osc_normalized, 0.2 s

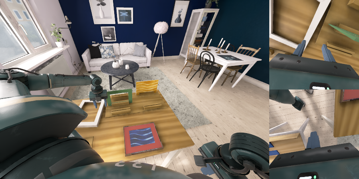R 319 -127 129, -1 1 -100, 65 76 0, 0. L 324 503 91, -7 0 -100, 78 -62 -6, 56. Base. Head 35 38. Camera 100 49 584, 65 45 -61, 57 -82 0

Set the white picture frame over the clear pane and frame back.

[0.007, 0.251, -0.039, 0.002, 0.006, -0.067, 1.00, -0.021, 0.124, -0.036, -0.009, -0.045, -0.176, -0.02, 0.000, 0.000, 0.000, 0.000, 0.000]
